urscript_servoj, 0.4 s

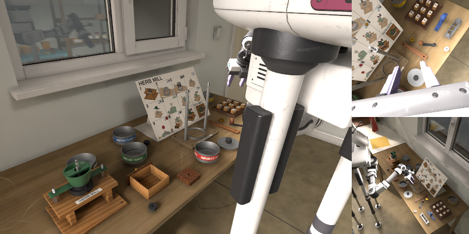R joints 93 89 -67 127 -100 91 53, 653 -225 284, 46 -16 -87, -35 -94 -2, 44. Torso joints 647. Base. Camera -105 416 590, 81 -38 -45, -42 -91 2
servoj([1.6170, 1.5558, -1.1716, 2.2117, -1.7485, 1.5820, 0.9195])
rq_move(152)
set_torso([0.647])
set_base([0.000, 0.000, 0.0000])

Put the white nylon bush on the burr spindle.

servoj([1.7023, 1.4712, -1.3302, 2.1363, -1.9349, 1.5128, 0.9230])
set_base([0.000, 0.000, 0.0001])
